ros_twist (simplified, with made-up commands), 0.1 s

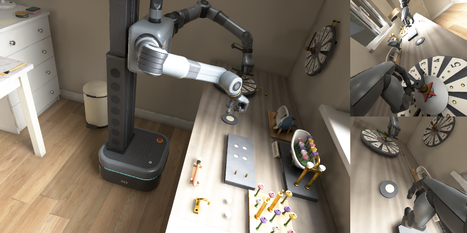R 543 -224 878, 0 -1 -100, 71 70 0, 11, tips 17 27 108, 26 65 109, 6 44 74, -13 40 67. L 597 276 857, 8 -3 -100, -34 94 -6, 0, tips 17 -35 107, 25 -53 108, 6 -45 64, -14 -43 56. Base. Camera 391 -1237 1530, -10 79 -60, 96 23 15

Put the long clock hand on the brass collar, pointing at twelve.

right_twist: {linear: {x: 0.000, y: 0.000, z: 0.000}, angular: {x: 0.00, y: 0.00, z: 0.00}}
right_gripper: {position: 0.011}
right_thumb: {thumb_x: 0.000, thumb_y: 0.000, thumb_z: 0.000}
right_index: {index_x: 0.000, index_y: 0.000, index_z: 0.000}
right_middle: {middle_x: 0.000, middle_y: 0.000, middle_z: 0.000}
right_ring: {ring_x: 0.000, ring_y: 0.000, ring_z: 0.000}
left_twist: {linear: {x: -0.001, y: -0.010, z: 0.003}, angular: {x: -0.06, y: -0.08, z: 0.00}}
left_gripper: {position: 0.000}
left_thumb: {thumb_x: 0.000, thumb_y: 0.000, thumb_z: 0.000}
left_index: {index_x: 0.000, index_y: 0.000, index_z: 0.000}
left_middle: {middle_x: 0.000, middle_y: 0.000, middle_z: 0.000}
left_ring: {ring_x: 0.000, ring_y: 0.000, ring_z: 0.000}
cmd_vel: {linear: {x: 0.000, y: 0.000}, angular: {z: 0.00}}
